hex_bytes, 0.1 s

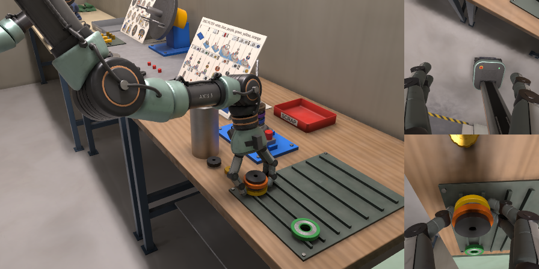R 110 525 702, 14 97 -21, 86 -1 50, 50, tips 0 -34 145, 12 33 146, -12 34 147. L -446 370 1195, 0 100 0, 76 0 -65, 126, tips 0 75 145, 12 -74 147, -12 -74 147. Base. Camera 550, -1 48 88, 100 3 0

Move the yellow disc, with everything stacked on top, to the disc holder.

80080080080080080092C8007E280280081C80080081D801800800800800800800000800800800800800800800800800800800800
